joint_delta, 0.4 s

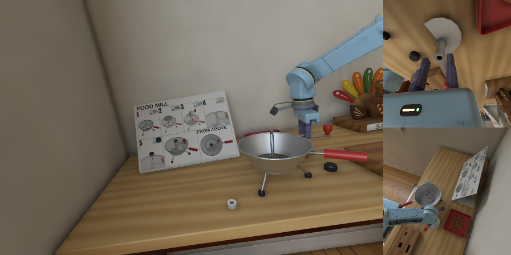R joints 3 31 29 91 -37 73 112, 567 154 91, 1 0 -100, 98 -19 1, 35. Torso joints 416. Camera -30 531 338, 96 3 -26, -2 -99 -17

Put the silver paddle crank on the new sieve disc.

R496510494529507454526500
